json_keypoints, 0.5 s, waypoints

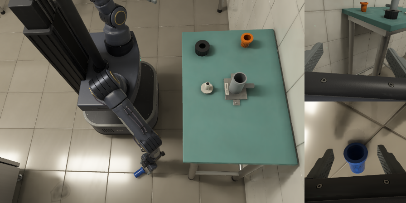R 162 -453 42, -36 -24 -90, 58 -82 -1, 75. L 315 237 831, 81 -58 -7, -58 -81 -4, 110. Base. Camera 399 -706 1721, -11 39 -91, 99 3 -11
{"right": {"points": [204.5, -424.2, 150.0, 134.2, -414.5, 42.1, 189.3, -492.3, 41.4]}, "left": {"points": [217.0, 306.3, 839.5, 276.7, 184.0, 828.6, 352.3, 289.7, 833.2]}, "base": [0.0, 0.0, 0.000]}

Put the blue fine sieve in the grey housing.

{"right": {"points": [195.9, -429.7, 134.6, 127.2, -423.0, 26.7, 179.2, -495.8, 26.2]}, "left": {"points": [217.1, 306.3, 839.0, 276.9, 184.1, 828.2, 352.4, 289.8, 832.8]}, "base": [0.0, 0.1, 0.000]}
